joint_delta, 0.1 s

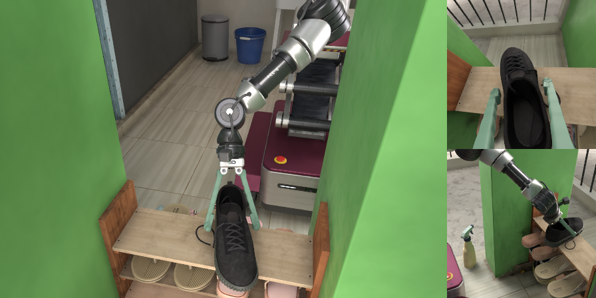R joints 0 101 -54 51 -57 -48 -95, 789 -180 437, 59 15 -79, 25 -97 0, 96. Torso joints 17. Camera 1338 -84 1017, -82 -18 -55, -22 98 1

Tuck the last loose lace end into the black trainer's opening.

R486475500547502481483497
